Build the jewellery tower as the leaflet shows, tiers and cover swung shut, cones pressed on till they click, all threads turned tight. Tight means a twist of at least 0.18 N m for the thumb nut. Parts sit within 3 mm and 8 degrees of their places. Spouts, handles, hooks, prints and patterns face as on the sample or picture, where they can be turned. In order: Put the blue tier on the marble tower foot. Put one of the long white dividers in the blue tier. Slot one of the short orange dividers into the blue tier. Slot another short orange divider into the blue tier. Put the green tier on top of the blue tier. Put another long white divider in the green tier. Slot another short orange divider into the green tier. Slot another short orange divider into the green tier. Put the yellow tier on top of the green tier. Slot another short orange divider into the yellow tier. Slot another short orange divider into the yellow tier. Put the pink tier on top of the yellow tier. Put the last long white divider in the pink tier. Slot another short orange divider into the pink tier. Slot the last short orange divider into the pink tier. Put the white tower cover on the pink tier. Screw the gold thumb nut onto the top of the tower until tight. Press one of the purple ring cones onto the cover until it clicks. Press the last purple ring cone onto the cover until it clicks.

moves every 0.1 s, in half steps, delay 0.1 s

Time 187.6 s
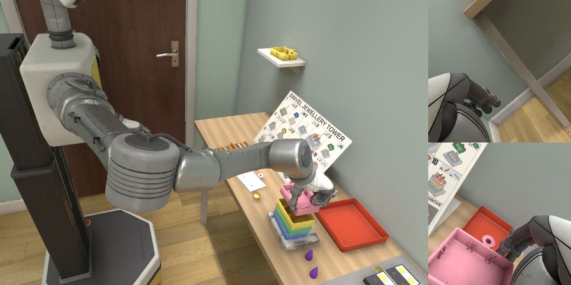C535 R574642385500600502597500524068t512509634i525593636m507594635r489547560e476569334 L415716553511599509404513473104t509510633i525388635m507387635r489387631e308653506

R498536501t500524497
R498522501t500524497
Rt500524497m500488498
Rt500524497
Rt500524497
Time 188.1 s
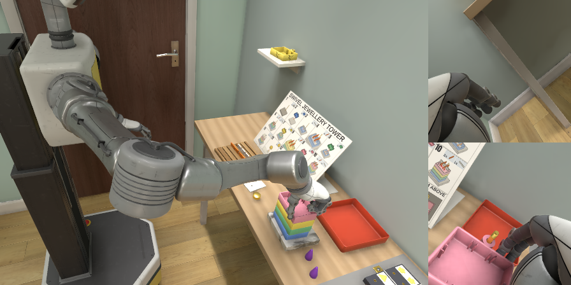C535 R574650385500600502597500524068t512509634i525593636m507594635r489547560e477573334 L415716553511599509404513473104t509510633i525388635m507387635r489387631e308653506

Rt500524498
R498498501t500517499i500492500m500492499
Rt500505500i500498500m500498500
Rt500499500i500501500m500501500
hold
Ri500501500m500501500
Rt500499500i500501500m500501500
Rt500497500i500504500m500503500
Rt499493500i500507500m500507500r500498504
Rt499494500m500506500r500497507
Rt500497500i500502500m500503500r500497507
